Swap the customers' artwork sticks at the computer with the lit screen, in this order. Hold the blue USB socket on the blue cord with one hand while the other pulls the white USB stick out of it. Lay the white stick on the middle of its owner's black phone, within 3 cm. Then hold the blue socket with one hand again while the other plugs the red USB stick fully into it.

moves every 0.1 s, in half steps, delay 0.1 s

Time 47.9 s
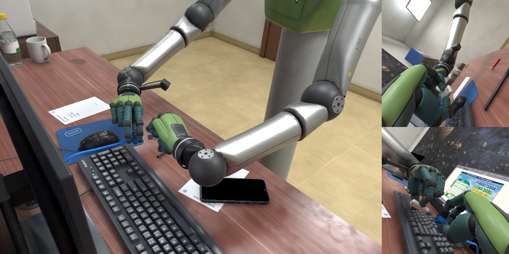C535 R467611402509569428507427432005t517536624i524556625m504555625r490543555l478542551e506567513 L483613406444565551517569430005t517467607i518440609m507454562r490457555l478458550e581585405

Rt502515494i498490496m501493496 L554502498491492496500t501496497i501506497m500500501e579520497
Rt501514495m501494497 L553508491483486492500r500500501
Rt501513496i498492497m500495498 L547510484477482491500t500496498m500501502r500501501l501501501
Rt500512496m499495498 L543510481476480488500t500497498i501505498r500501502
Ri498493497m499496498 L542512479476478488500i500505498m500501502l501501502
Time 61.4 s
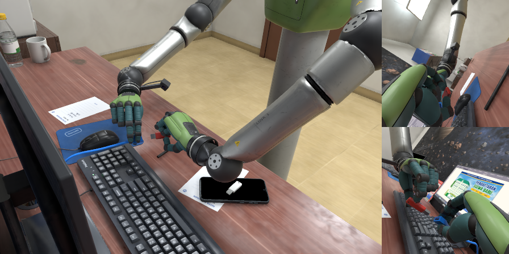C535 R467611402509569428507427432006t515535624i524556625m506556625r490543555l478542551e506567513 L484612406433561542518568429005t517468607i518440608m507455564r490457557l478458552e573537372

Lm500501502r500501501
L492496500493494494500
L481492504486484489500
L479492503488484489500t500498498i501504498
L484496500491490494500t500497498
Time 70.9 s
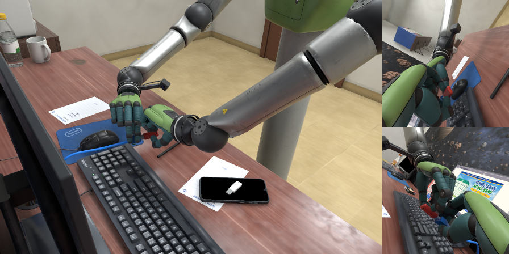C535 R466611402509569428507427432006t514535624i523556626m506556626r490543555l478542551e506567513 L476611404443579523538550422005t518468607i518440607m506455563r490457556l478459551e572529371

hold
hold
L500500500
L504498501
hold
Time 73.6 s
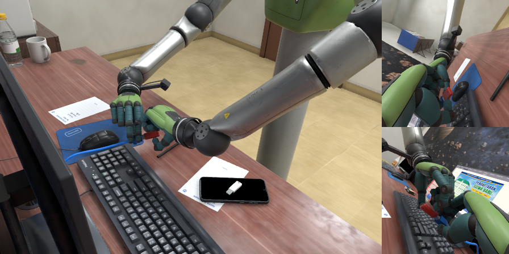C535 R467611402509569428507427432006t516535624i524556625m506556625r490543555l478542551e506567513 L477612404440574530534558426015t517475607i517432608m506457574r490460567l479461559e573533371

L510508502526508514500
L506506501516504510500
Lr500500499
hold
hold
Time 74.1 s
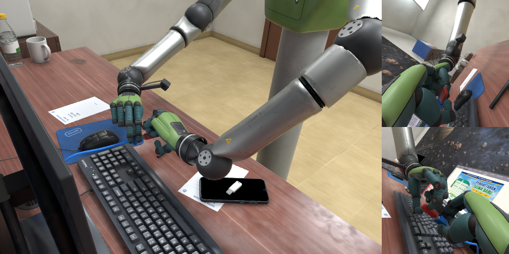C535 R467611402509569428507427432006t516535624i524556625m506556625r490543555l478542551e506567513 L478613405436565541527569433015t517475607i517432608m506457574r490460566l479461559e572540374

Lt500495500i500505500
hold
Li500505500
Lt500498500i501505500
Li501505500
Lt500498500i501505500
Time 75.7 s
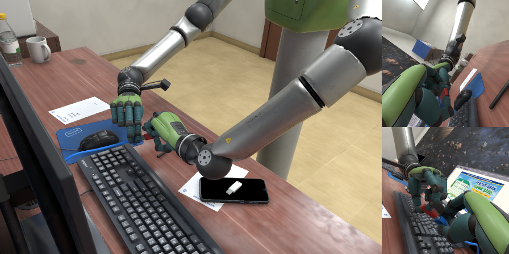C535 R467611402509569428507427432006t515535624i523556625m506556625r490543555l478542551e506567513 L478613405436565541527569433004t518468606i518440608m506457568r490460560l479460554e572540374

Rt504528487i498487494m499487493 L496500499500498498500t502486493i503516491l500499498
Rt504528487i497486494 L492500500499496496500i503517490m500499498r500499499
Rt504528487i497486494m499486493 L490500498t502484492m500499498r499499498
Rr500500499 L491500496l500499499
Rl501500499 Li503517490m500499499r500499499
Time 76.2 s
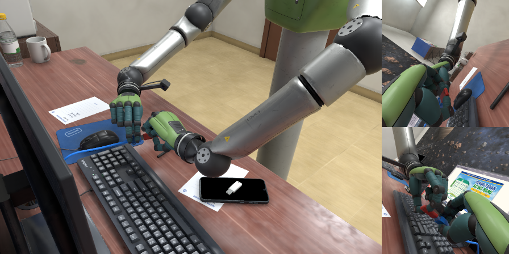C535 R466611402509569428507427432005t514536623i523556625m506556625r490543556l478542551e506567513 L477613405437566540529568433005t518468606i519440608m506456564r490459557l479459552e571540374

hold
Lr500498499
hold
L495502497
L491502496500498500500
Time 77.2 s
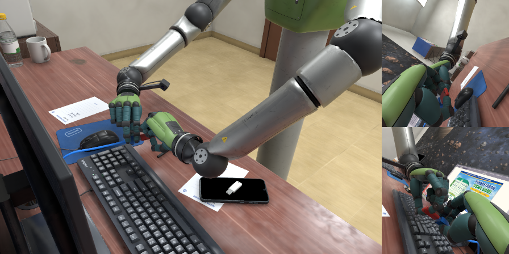C535 R466611402508569428507428431005t512536624i524555625m502556625r490543556l478542551e506566513 L475613405435566539529568433005t519468606i518440608m506455563r490457556l478458551e570541375

hold
L493500494
hold
hold
L498500498
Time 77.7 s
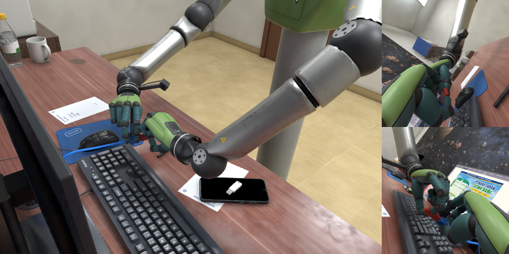C535 R466611402509569428507427432005t512536624i523555625m501555625r490543556l478542551e506566513 L474613405435565539529568433005t518468606i518440608m506455563r490457556l478458551e570541375

L502500498
Rt509529487i497485494m504484491 L506498499
L506498499
Rm502485492 L504500499
Ri496485493m498488494
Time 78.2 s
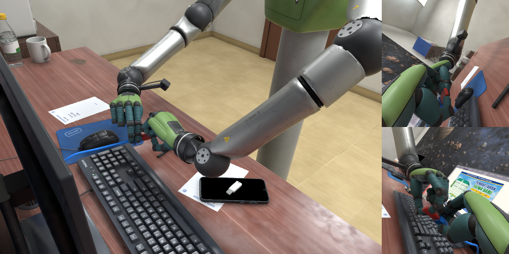C535 R466611402509569428507427432005t516535624i524555625m509555625r490543556l478542551e506567513 L476613405435566539529568433005t518468606i518440609m506455563r490457556l478458551e572540374

Lt500484492i504518489
hold
L500500500
Ri499486494 L504500501
L506498501
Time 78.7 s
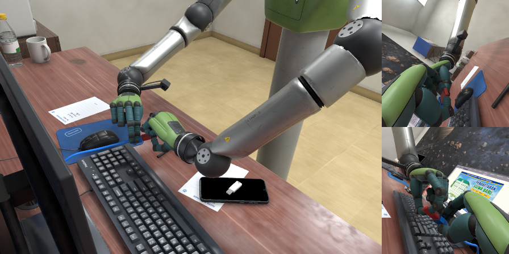C535 R467611402509569428507427432005t516535624i522555625m508555625r490543556l478542551e506567513 L476613405435566538529568433005t518468607i518440609m506455563r490457556l478458551e572540374

L506498501
hold
hold
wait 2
Rt503522491i497489495m498490495 Lt500485492i504517488
Rt501508498i499496499m499497499 Lt500487493i504515489
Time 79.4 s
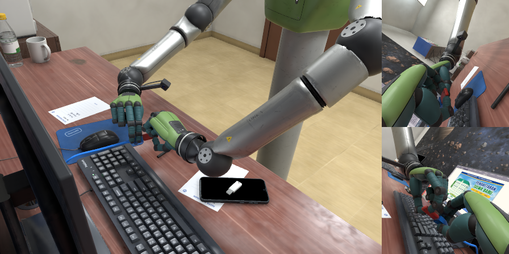C535 R467611402509569428507427432005t517535624i524555625m508555625r490543556l478542551e507567513 L477612405435566538530568433005t518468607i518440609m506455563r490457556l478458551e573540373

Rt500499500i500501500m500501500 Lt500488494i503514490
Rt500499500i500501500m500501500 Lt500489494i503514491
Rt500498500i500502500m500502500 Lt500490495i503513492
Rt500498500i500502500m500502500 Li499512492
Rt499495500i500506500m500507500r500499501l500499501 Lt501491496i498511493
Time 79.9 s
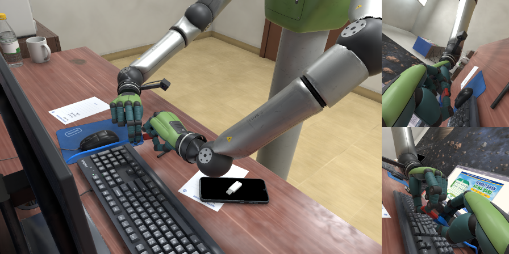C535 R466611402509569428507427432010t517532624i525558626m508557626r490543556l478542551e506567513 L477613405435566538530568433004t517467607i522441609m506455563r490457556l478458551e573540373

Rt499493500i500509500m499510500r500499502
Rt499496500i499507500r500498506l500499504
Rt499498500m499504500r500499505l500499504
Rt499500500l501499506
Rm499500500r500498503
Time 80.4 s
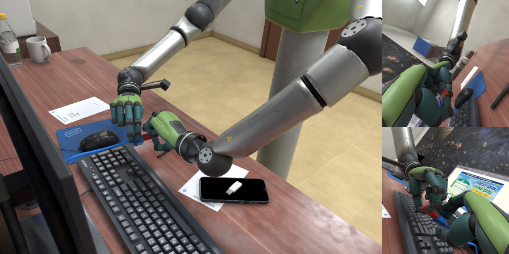C535 R467611402509569428507427432026t516527624i524566626m507567626r490541561l478540555e506567513 L477612405435566538530568433005t517468607i519441609m506455563r490457556l478458551e573540373

Rr500498503l501499504 Lt501491496
Rr500499503l500500502
Rl500500501
hold
Rr500501501
R500498502
R500490510 L500500500
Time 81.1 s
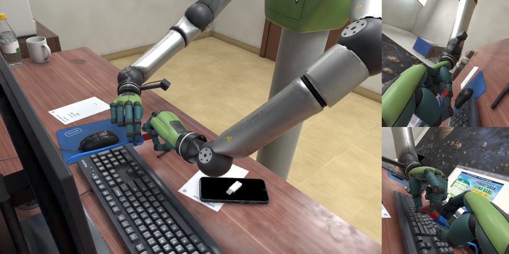C535 R467611402509569428507427432026t515527624i524566626m506567626r490540565l479539559e506567514 L477612405435566538530568433005t517468607i519441609m506455563r490457556l478458551e573540373

R500482518e484512546 L498502500
R498474528 L490504498492498498500
R498466536 L483508494482496498500
R501458543 L477510491474494498500
R504452546 L474512490470494497500e485476501
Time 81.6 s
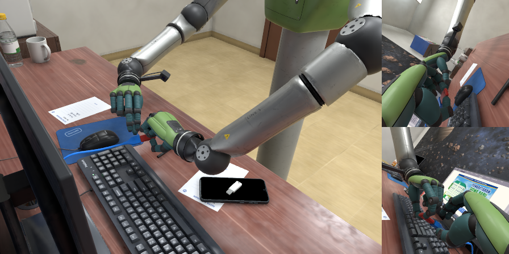C535 R466604409509569428507428431026t515527624i524567626m506567626r490540566l479539559e501570530 L474614404435569531532562428005t517468607i519441609m506455563r490457556l478458551e571538373

R507446551 L472514490468494495500
R511440554 L471514492466492495500
R512436556 L471516492466492496500
R514438554 L470516489466494496500
R512448546 L470516489466494496500
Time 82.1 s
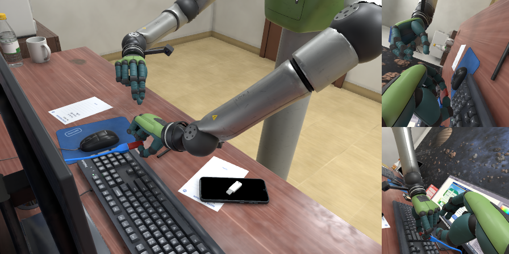C535 R468588423509569428507427432026t515527624i524567626m506567626r490540566l479539559e493566553 L467619400437578504539536415005t517468607i519441609m506455563r490457556l478458551e566533374

R509460535 L469516491466492496500
R506478520 L472518490466492495500
L471516492468494495500
L475518490474494498500t502491496i501511493
L483524494480496498500
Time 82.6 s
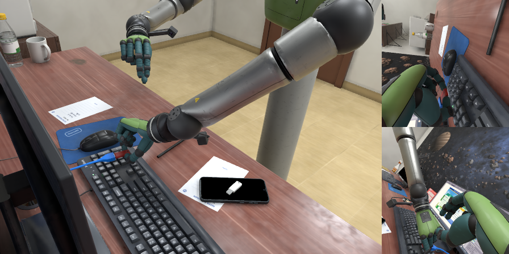C535 R470581430509569428507427432026t515527624i524567626m506567626r490540566l479539559e491563559 L458623396441577477545508411005t517468607i519441609m506455563r490457556l478458551e559532378

L492524498490498498500
L498520500
L500512498
hold
hold
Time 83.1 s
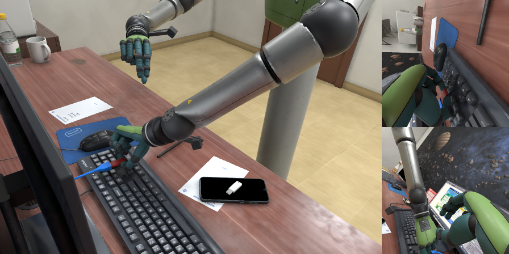C535 R470581429509569428507427432026t515527624i524567626m506567626r490540566l479539559e491563559 L457628395442576471546501411005t518468607i518441608m506455563r490457556l478458551e557535380

hold
L500508500493502505500
L500516500487504505500
L500516500491502504500
L498508500
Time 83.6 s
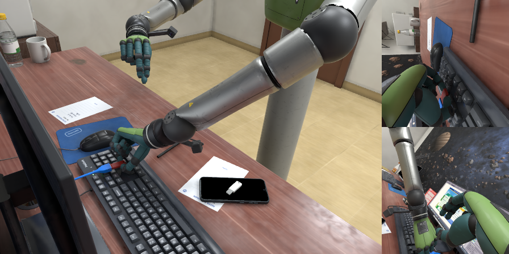C535 R470581430509569428507427432026t515527624i524567626m506567626r490540566l479539559e491563559 L457630395439573468545497410005t518468607i518441608m506455563r490457556l478458551e558538381

L500504498
hold
hold
hold
hold
Lt500495498i501506497
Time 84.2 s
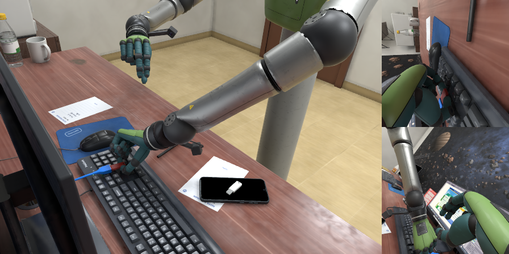C535 R470581430509569428507427432026t515527624i524567626m506567626r490540566l479539559e491563559 L457631395439573468545497411005t518468607i518441608m506455563r490457556l478458551e559539381

Lt500500499i500501500
Lt500501500i500499500
Lt500502500i500498500
Lt500503500i500498499
Lt500503501i500497500
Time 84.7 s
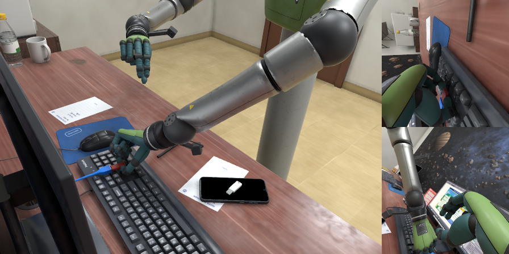C535 R470581430509569428507427432026t515527624i524567626m506567626r490540566l479539559e491563559 L457631395439573468545497411009t518470607i518439609m506455563r490457556l478458551e559539381

Lt499506501i499493500m500501504r500502503l500501503
Lt499503499i499494499m500500506r500501503
Lm500500506r500502506l501502506
Lm500500506
Lm500501505l500500503
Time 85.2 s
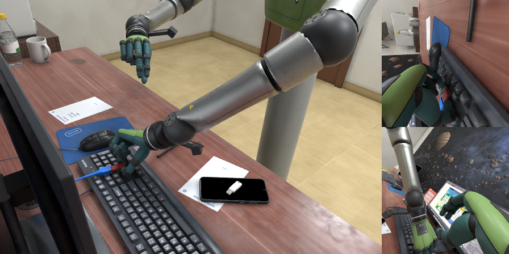C535 R470581430509569428507427432026t515527624i524567626m506567626r490540566l479539559e491563559 L457631395439573468545497411016t517475607i517432607m506455570r490459562l479461557e559539381

Lr500500502l500500502
Lr500500502l500500502
Lm500500501r500500502
Lr500500502
L500494500
L500482500r500501501
L502468500
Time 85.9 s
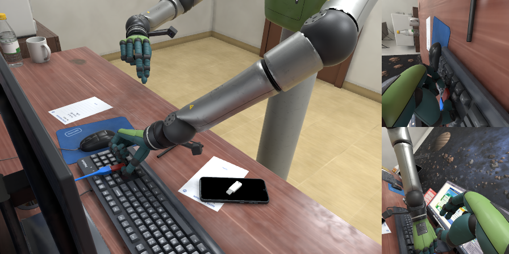C535 R470581430509569428507427432026t515527624i524567626m506567626r490540566l479539559e491563559 L457630395439573468545497411016t517475606i517432607m506456574r490459565l478460559e559537380

L506458499
L523452497
L550450495
L571448493
L580450491
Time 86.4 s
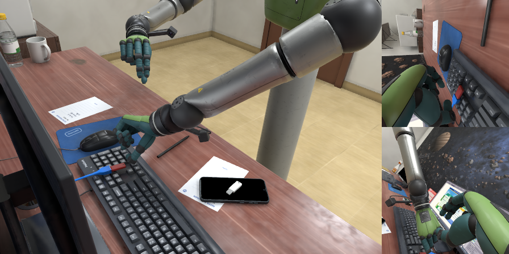C535 R470581430509569428507427432026t515527624i524567626m506567626r490540566l479539559e491563559 L465618394439572467545497411016t517475606i517432607m506456574r490460566l478460559e569527372

L574456492
L561466495
L539478499
L516492500
hold
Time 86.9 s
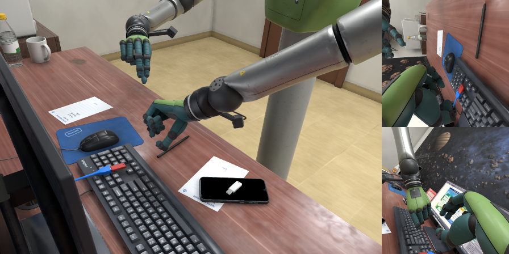C535 R470581430509569428507427432026t515527624i524567626m506567626r490540566l479539559e491563559 L480608393439572467545497411016t517475606i517432607m506456574r490460566l478460559e583520366

hold
hold
hold
L500500500
hold
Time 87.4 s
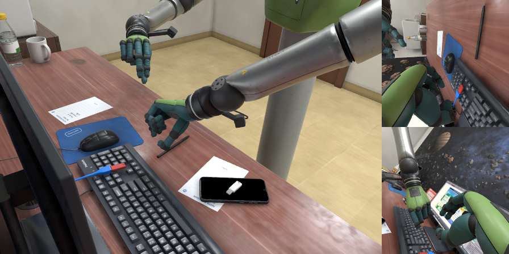C535 R470581430509569428507427432026t515527624i524567626m506567626r490540566l479539559e491563559 L480608393439573468545497411016t517475606i517432607m506456574r490460566l478460559e582520366

hold
hold
hold
hold
hold
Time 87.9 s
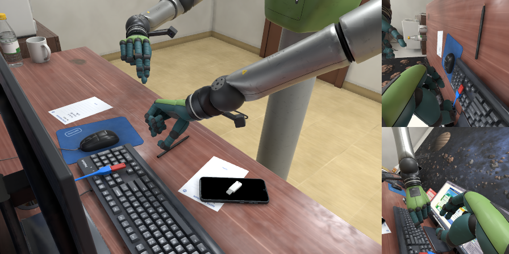C535 R470581430509569428507427432026t515527624i524567626m506567626r490540566l479539559e491563559 L480608393439573468545497411016t517475606i517432607m506456574r490460566l478460559e582520366

done
